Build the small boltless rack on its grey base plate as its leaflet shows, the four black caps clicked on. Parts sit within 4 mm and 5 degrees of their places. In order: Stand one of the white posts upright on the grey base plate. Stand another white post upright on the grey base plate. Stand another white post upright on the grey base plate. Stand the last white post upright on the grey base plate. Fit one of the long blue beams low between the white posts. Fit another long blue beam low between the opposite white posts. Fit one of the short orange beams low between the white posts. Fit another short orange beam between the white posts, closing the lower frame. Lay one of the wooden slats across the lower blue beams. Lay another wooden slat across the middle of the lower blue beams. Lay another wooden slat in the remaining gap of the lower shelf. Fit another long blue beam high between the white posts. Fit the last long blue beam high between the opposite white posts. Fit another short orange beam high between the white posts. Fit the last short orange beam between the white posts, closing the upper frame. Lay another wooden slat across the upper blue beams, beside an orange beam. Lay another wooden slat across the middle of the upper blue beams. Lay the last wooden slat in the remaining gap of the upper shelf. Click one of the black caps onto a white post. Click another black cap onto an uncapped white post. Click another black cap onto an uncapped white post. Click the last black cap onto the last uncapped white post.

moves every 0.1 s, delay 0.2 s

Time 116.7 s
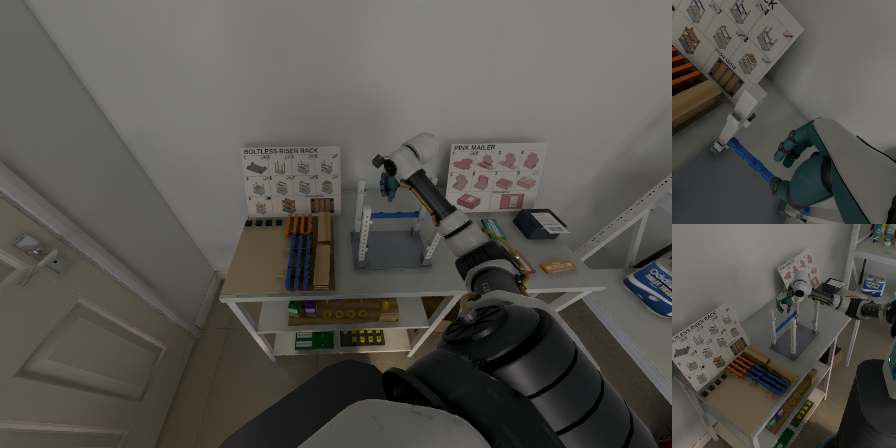C545 R543613398506599489469512594019t515530624i523563625m507564626r490541564l478539558e579597314

R470468478499481496500l501500501
R466482480499481497500r500499501
R462493483499481499500
R458507486498481500500
R456516488498481500500
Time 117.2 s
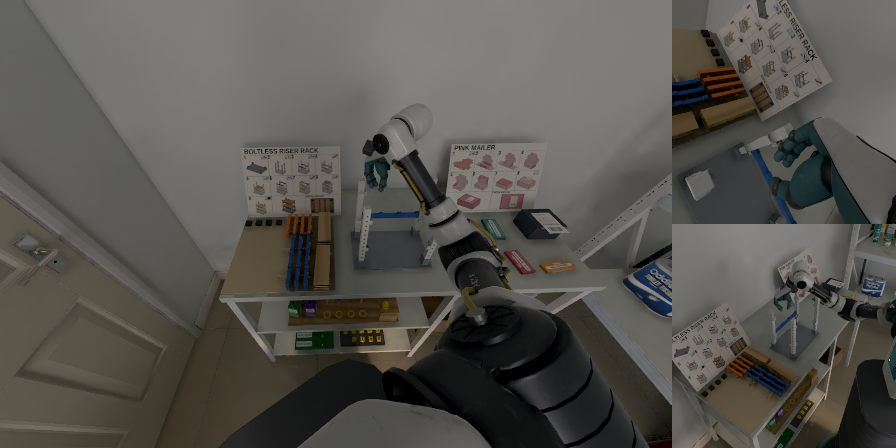C545 R528603388514599492443515580019t515530624i523563625m507564626r490540566l479539559e569599319

R453526490498480500500
R451531491498480500500
R451533491497480501500
R451534490498480501500
R452534488498481500500
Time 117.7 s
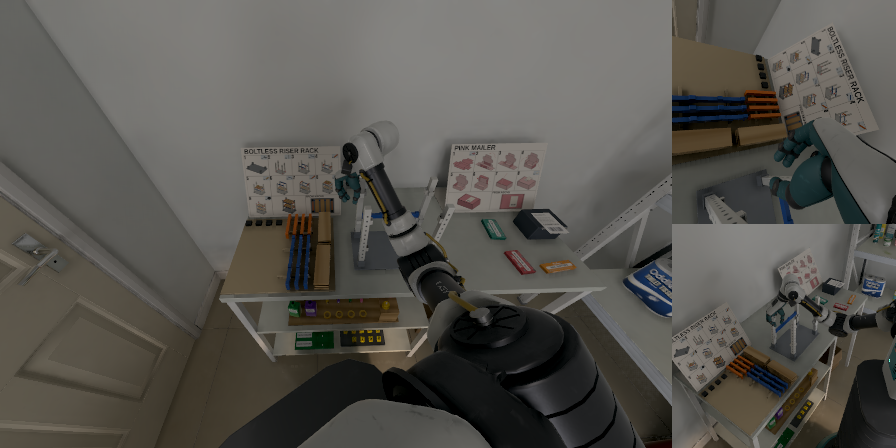C545 R506616384516598493420517557019t515530624i523563625m507564626r490540566l479539559e547609317

R452534487498481500500
R452533486499481500500
R453533486499480500500
R453533484499481500500
R453533483499481500500
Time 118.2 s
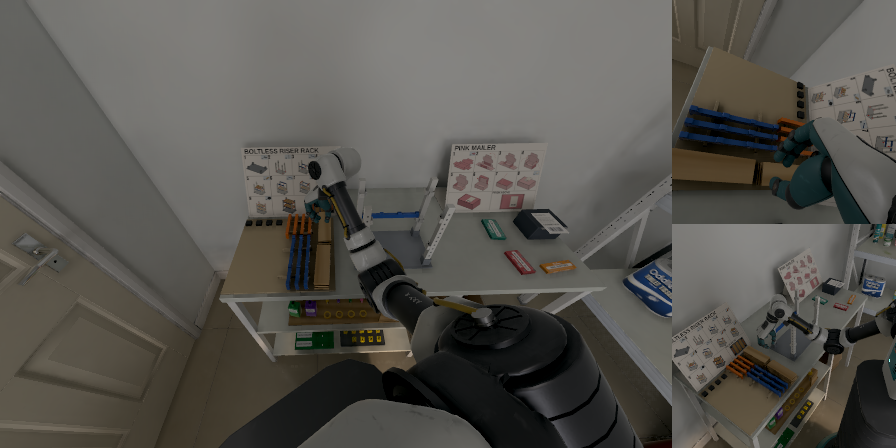C545 R484633379518598495406519528019t515530624i523563625m507564626r490540566l479539559e526615311

R454534482500482500500
R457535482500482500500
R464535484500485500500
R471534487501488500500
R483532491501493500500
